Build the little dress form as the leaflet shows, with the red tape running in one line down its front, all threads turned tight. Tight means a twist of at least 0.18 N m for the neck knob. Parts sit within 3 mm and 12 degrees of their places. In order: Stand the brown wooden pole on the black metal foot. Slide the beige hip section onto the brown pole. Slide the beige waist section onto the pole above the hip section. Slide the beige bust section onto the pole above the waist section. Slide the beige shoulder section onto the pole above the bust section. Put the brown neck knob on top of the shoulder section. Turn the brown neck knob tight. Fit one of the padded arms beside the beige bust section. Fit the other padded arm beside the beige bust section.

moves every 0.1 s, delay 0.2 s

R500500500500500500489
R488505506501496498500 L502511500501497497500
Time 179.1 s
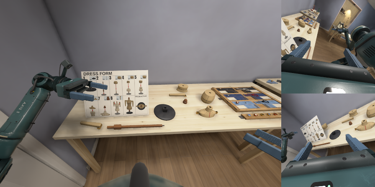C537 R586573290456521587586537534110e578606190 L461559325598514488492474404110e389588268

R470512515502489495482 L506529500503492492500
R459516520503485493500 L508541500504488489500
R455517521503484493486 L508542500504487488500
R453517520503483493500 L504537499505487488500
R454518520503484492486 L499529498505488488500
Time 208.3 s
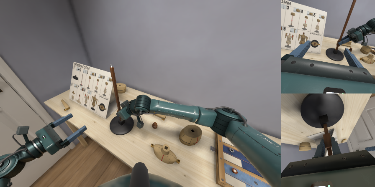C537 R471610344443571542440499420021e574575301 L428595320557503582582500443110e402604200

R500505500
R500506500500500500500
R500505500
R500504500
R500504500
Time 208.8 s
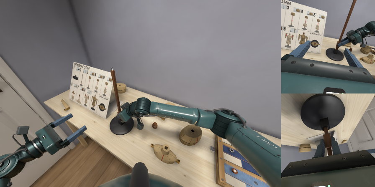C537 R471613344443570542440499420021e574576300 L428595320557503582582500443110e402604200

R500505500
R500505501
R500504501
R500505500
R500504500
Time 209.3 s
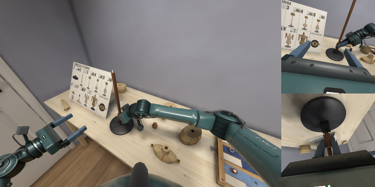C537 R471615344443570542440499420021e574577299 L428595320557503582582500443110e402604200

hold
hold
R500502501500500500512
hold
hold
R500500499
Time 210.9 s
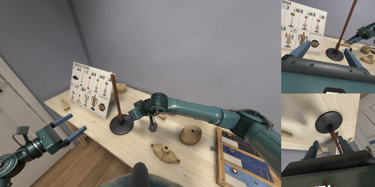C537 R489605336450577539425483436064e588573296 L428595320557503582582500443110e402604200

R525493493487512500506
R526493492487513500500
R525492492487513500506
R525493493486513500500
R525493493486513501506
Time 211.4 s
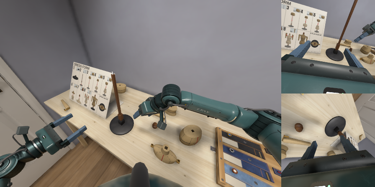C537 R503601331457585530413469462080e596569293 L428595320557503582582500443110e402604200

R525493492486513501500
R525493492487513500506
R525493493487512500500
R525495493486512500506
R526496494486513500500
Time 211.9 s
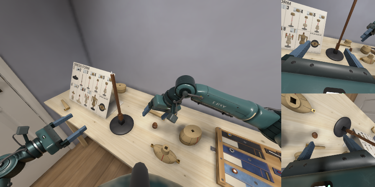C537 R517596327461591517408462493094e603566289 L428595320557503582582500443110e402604200

R526497495487513500506
R526499495487513501500
R527501495486513501504
R528503496486513501500
R527504497487513502500
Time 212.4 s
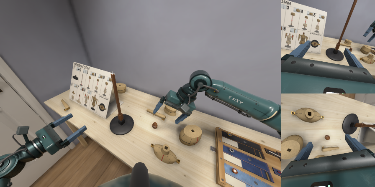C537 R531595324462592503411462525110e611563283 L428595320557503582582500443110e402604200

R528505498487512503500
R528507498487512504500
R529509499487513504500
R529510500487513504500
R529511501487512504500
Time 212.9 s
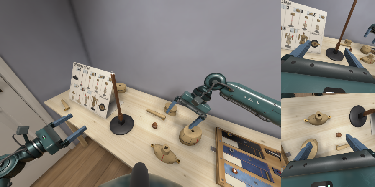C537 R546597322456589490422467554110e618563273 L428595320557503582582500443110e402604200

R529513501487512503500
R530514501487512503500
R531514502487513504500
R531515503487513504500
R530515503487512504500
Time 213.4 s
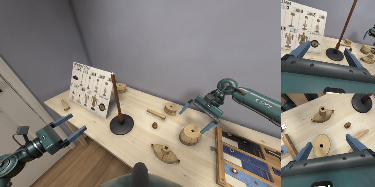C537 R562604322445582481440478577110e623563265 L428595320557503582582500443110e402604200

R529515503487512504500
R530514503487513503500
R530514503487513503500
R523511502490509503500
R510506501495504501500
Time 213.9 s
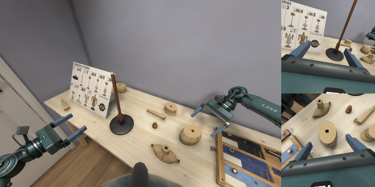C537 R579612324434572477462495593110e624564262 L428595320557503582582500443110e402604200

R502502500499501500500
R500500500
hold
R494503499
R482510496
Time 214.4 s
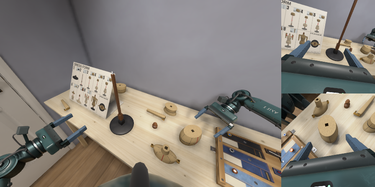C537 R583614324431568476468500595110e623566263 L428595320557503582582500443110e402604200

R474517493
R472520492
R474522492
R476522491500500501500
R480519492
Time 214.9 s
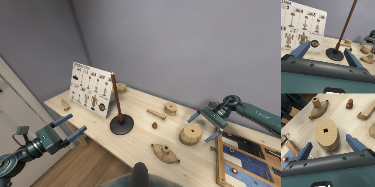C537 R573621321431569476468500595110e623568262 L428595320557503582582500443110e402604200

R486514495
R492508497
hold
R499500500
R500500500501500500496
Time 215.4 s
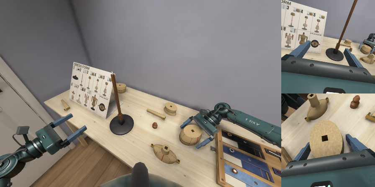C537 R565629318431568476468500595110e622572262 L428595320557503582582500443110e402604200

hold
R500500500500500500500
R500499501500500500496
hold
R500500500500500500496
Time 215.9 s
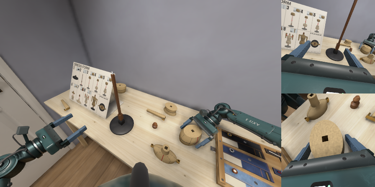C537 R564629318431568477468500595102e622572261 L428595320557503582582500443110e402604200

hold
R500500500500500500496
R500500500
R500500500500500500496
hold
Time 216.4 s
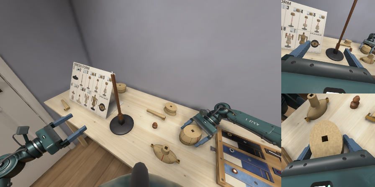C537 R565629318431568477468500595094e622572262 L428595320557503582582500443110e402604200

R500500500500500500496
hold
R500500500500500500496
hold
hold
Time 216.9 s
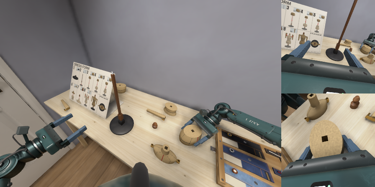C537 R565629318431568477468499595085e622572262 L428595320557503582582500443110e402604200

R500500500500500500496
hold
R500500500500500500496
hold
R500500500500500500496
hold
R500500500500500500496
R500498500
R499485500500500500496
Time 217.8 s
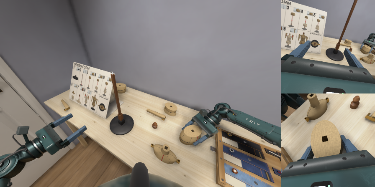C537 R565629318431568477468500595078e622572262 L428595320557503582582500443110e402604200

R498471500
R491464502500503500500
R481463503499507500496
R470463504500511500500
R462464505500514500500
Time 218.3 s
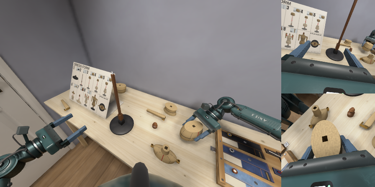C537 R561617319430569479471500596076e623569261 L428595320557503582582500443110e402604200

R459464506500515501500
R459463506500516501500e499492507
R459464506500516500500e497490512
R459464505500515500500e494493516
R460464505500515501500
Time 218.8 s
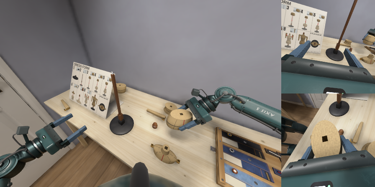C537 R541598322427569498497500600076e624564262 L428595320557503582582500443110e402604200

R460464506500515501500
R460465506499515500500
R460465506499515500500
R461464506500516500500
R461465506500516501500
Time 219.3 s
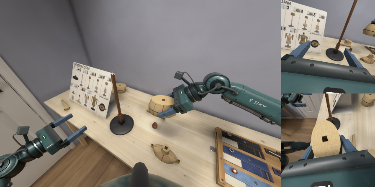C537 R519579326430569518525500597076e619561274 L428595320557503582582500443110e402604200

R461465506500515501500
R461465506500515500500
R461465506500516500500
R464467505500515501500
R478479503500509500500
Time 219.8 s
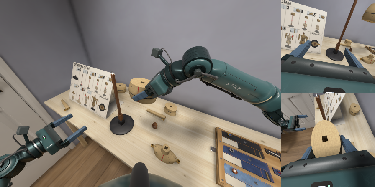C537 R497559329437568538551500586076e601553293 L428595320557503582582500443110e402604200

hold
hold
R501500500500500501500
hold
R499496500
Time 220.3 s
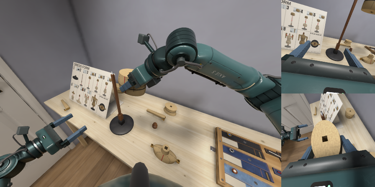C537 R489552330442568544560500580076e589545301 L428595320557503582582500443110e402604200

R495481504
R490465508500499501500e487477505
R484465511499499501500
R479474514
R473487518
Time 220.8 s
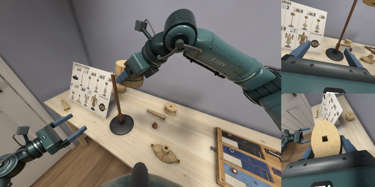C537 R486542332441568544560501580076e586540303 L428595320557503582582500443110e402604200

R470497521
R468501522
R470502521
R481501513
hold
